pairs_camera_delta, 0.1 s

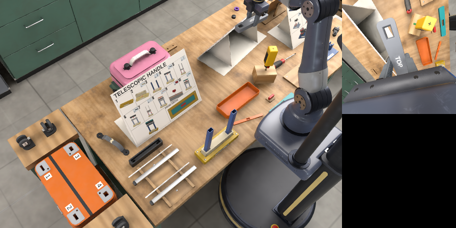R 383 -439 1526, 1 55 83, 56 69 -46, 35. Base. Camera 2189, 0 -55 -84

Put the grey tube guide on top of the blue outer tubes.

position x=+0 y=+1 z=-1 rotation rx=+0.1 ry=+0.0 rz=+0.0 grip=-35 | base forward=-20 left=+28 turn_left=+0.0
